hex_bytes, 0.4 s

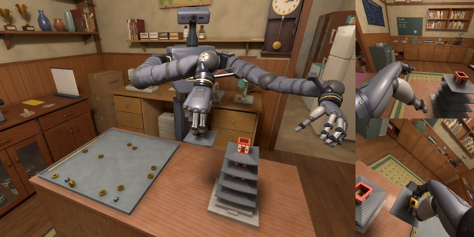R 72 275 498, 0 100 0, -37 0 -93, 21, tips 14 29 124, 23 64 125, 6 64 125, -10 42 56, -22 42 51. L 419 286 489, -67 71 -21, -1 28 96, 96, tips 15 12 123, 21 -106 124, 4 -106 125, -13 -107 122, -28 -104 102. Base. Camera 580, -1 42 91, 100 1 0

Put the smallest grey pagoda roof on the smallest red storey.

CAB6DA72C800800800EF8800800800800800800800800800800800800800800800800800800800800800000800800800800800800800800800800800800800800800800800800
